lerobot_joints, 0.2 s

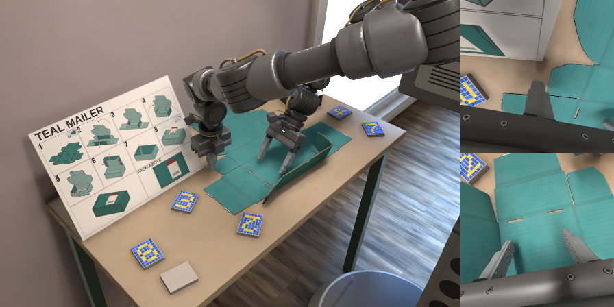R joints 56 0 -110 66 -25 -10 64, 454 119 30, 8 55 -83, 99 -14 0, 80. L joints 60 17 -87 44 -64 -15 98, 579 251 34, 0 0 -100, -23 -97 0, 0. Torso joints 924. Camera -101 973 875, 50 -60 -62, -76 -65 0
{"right_j1.pos": 56.2, "right_j2.pos": 0.0, "right_j3.pos": -110.3, "right_j4.pos": 65.7, "right_j5.pos": -24.9, "right_j6.pos": -10.0, "right_j7.pos": 63.8, "right_grip.pos": 73, "left_j1.pos": 59.6, "left_j2.pos": 17.5, "left_j3.pos": -86.7, "left_j4.pos": 43.5, "left_j5.pos": -64.0, "left_j6.pos": -14.8, "left_j7.pos": 98.3, "left_grip.pos": 0, "t1.pos": 924.0}

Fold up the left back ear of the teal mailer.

{"right_j1.pos": 55.2, "right_j2.pos": -0.5, "right_j3.pos": -110.6, "right_j4.pos": 63.7, "right_j5.pos": -24.1, "right_j6.pos": -9.1, "right_j7.pos": 62.8, "right_grip.pos": 73, "left_j1.pos": 58.8, "left_j2.pos": 16.1, "left_j3.pos": -87.3, "left_j4.pos": 40.3, "left_j5.pos": -62.4, "left_j6.pos": -14.0, "left_j7.pos": 96.6, "left_grip.pos": 0, "t1.pos": 924.0}
